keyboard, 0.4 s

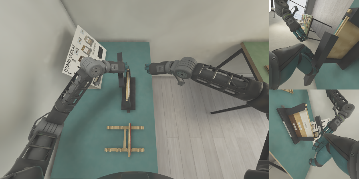R 117 535 355, -2 75 66, -99 7 -11, 35, tips 15 22 124, 21 72 126, 4 72 125, -13 72 122. L -93 552 363, -1 82 58, -100 0 -2, 27, tips 16 -28 124, 20 -70 125, 4 -69 125, -13 -64 121. Base. Camera 789, 0 93 37, 100 0 0

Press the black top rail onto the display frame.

L> d39 f1 s71 k1 e4 x14
